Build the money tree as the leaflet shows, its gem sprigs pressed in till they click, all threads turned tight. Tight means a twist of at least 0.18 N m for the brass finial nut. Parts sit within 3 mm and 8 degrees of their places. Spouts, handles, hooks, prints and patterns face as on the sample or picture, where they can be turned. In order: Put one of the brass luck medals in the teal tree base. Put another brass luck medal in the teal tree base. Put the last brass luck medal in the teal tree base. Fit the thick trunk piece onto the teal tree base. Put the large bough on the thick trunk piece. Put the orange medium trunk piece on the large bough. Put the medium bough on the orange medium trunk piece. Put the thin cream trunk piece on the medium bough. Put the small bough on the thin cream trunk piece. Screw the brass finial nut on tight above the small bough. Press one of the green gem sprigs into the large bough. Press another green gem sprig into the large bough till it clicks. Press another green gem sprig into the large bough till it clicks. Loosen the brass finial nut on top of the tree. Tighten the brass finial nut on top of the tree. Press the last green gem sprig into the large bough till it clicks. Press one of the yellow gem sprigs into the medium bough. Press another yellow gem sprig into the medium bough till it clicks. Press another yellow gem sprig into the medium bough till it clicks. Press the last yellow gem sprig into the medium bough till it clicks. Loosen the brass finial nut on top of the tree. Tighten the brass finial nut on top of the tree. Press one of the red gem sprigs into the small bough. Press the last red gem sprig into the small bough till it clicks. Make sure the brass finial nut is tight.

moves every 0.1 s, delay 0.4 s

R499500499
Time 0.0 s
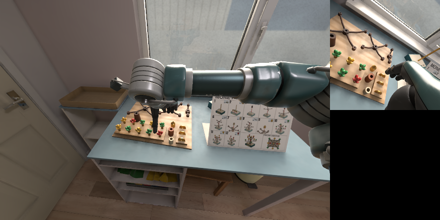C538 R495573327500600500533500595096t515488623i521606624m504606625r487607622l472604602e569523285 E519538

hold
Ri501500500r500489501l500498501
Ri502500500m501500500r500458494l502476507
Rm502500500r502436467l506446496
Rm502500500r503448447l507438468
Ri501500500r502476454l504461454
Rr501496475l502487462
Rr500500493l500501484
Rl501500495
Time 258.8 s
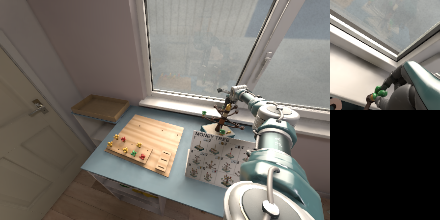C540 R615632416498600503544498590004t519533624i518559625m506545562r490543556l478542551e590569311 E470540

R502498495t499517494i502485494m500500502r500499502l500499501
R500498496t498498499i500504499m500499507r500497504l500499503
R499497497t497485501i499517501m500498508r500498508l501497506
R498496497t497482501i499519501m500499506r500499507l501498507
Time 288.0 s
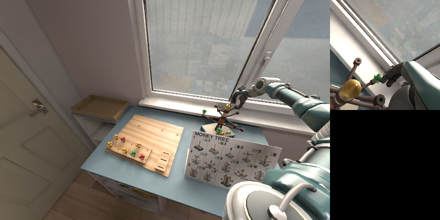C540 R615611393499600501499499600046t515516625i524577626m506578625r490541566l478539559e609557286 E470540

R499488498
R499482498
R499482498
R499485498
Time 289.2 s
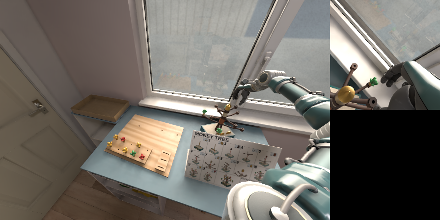C540 R614602393499600501499499600046t515516625i524577626m506578625r490541566l478539559e609556286 E470540

R494489496497482497500
R493490496497482497500
R492491495497482497500
R491492495497483497500
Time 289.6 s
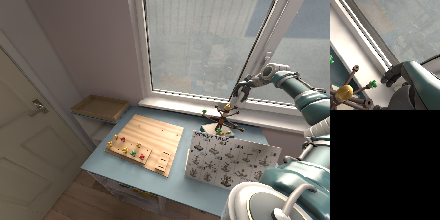C540 R614596393501600499484501599045t515517625i524577626m506577625r490541566l478539559e607557289 E470540

R491493494497483497500
R491495494497483497500
R490495494497482497500e488498515
R490496494497482497500e487497515
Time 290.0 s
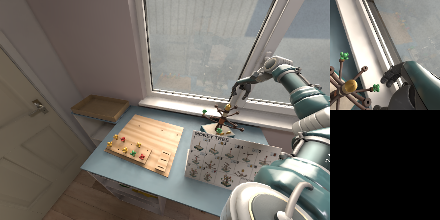C540 R611592392507600496458507591045t515517625i524577626m506577625r490541566l478539559e604558294 E470540

R490496493497483496500e488497515
R490497493496483496500e487499514
R489497493497483497500e488497514
R489498493497482497500
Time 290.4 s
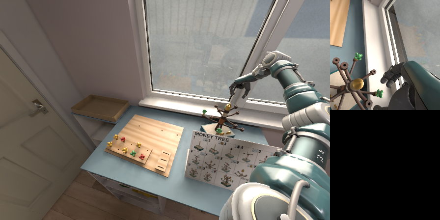C540 R608590390513599495436513576045t515517625i524577626m506577625r490541566l478539559e601558299 E470540

R489499493497482497500
R489500493497483497500
R489501493497483497500
R490504492497482497500
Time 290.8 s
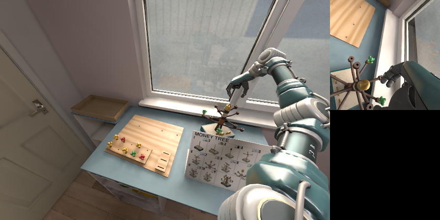C540 R604589388520598494420520556045t515517625i524577626m506577625r490541566l478539559e597557303 E470540

R492506493497482497500
R493508494497483497500
R494510495497484497500
R496511495497485497500
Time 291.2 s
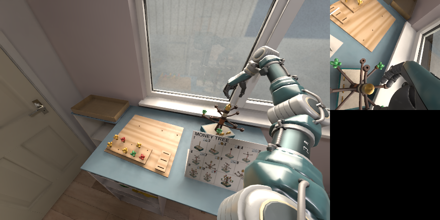C540 R600589386526596497409526532045t515517625i524577626m506577625r490541566l478539559e594557307 E470540

R497511496498488498500
R499507497499494499500
hold
hold
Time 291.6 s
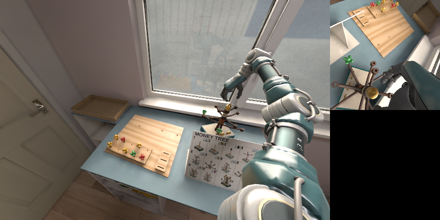C540 R598592385531595500405531509045t515517625i524577626m506577625r490541566l478539559e592557309 E470540

hold
hold
hold
R499506497
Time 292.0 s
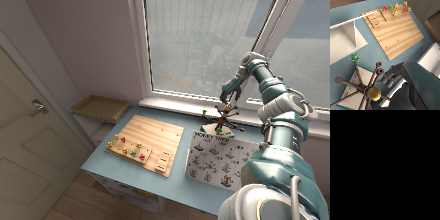C540 R598596385533594502406533495045t515517625i524577626m506577625r490541566l478539559e590558311 E470540

R500513497
R501517498
R501518498
R501517498
R501514498
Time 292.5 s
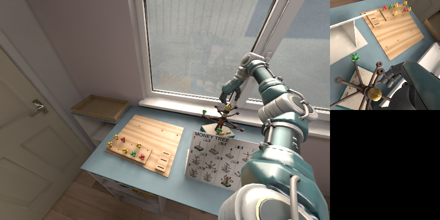C540 R598597385533594502406533495045t515517625i524577626m506577625r490541566l478539559e591558310 E470540

R500508497
R499502497
hold
hold
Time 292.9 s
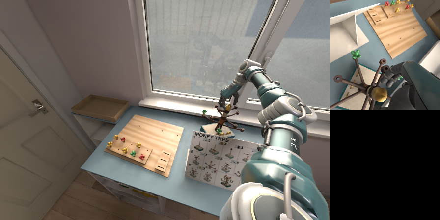C540 R599606385533594501406533495045t515517625i524577626m506577625r490541566l478539559e591561310 E470540

R498500498t500503500i500496500m500497500
R499500498500501500500t500509500i500491500m500491500
R499500498500502500500t500512500i500487500m500488500
R499499498500504499500t500512500i500488500m500488500
R499499498501509499500t500501500i500493500m500494500
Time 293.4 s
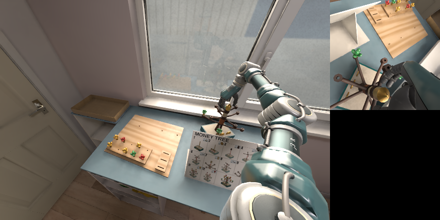C540 R599608385533594502406533495045t515517625i524577626m506577625r490541566l478539559e591561310 E470540

R499499498501516500500t500503499i499497499m500499499
R500499499501530500500t502519494i498490496m500492496r500500499l501501499
R501499500501543499500t504535487i497484494m500486493r500500497l501501497
R500499499501548499500t505542481i497479492m499481491
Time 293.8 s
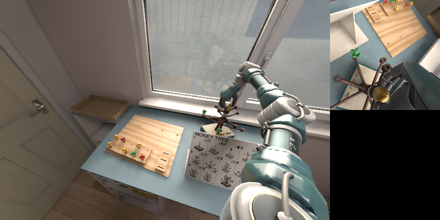C540 R599608385534594500406534498027t515525625i524567626m506566626r490541566l478539559e591561310 E470540

R500499499501550500500t506543479i497478491m499480490r500500497
R500499499500550499500t507543480m499479490r500500497l500500498
R501499499500550499500t507541481i496480492m500480490l500500498
R501499499500550499500t507538483i495482494m500480491r500500497l500500498
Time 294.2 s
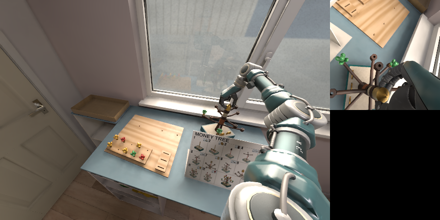C540 R599608386531594487414534538025t515526625i524565626m506566625r490541565l479539558e595561305 E470540

R500499498500548499500t507536485i495484495m499482492r500500497l500501498
R500500498500540499500t508533487i496485495l500501498
R500501498499531499500t509531488m499483493r500501497l500501498
R500502498499526499500t509530489i497486495m501485493l500501498
